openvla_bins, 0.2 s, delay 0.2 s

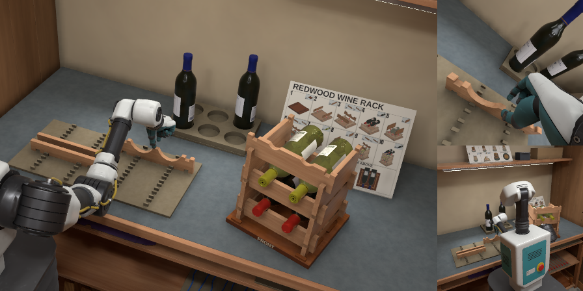R -202 -13 1904, -8 76 64, 33 -59 74, 11, tips 15 28 124, 16 65 125, 6 43 74, -10 40 66, -21 39 60. Base. Camera 1262, 10 -79 -61

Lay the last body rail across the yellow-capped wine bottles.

127 135 134 128 128 128 27 128 128 128 128 128 128 128 128 128 128 128 128 128 128 128 128 128 128
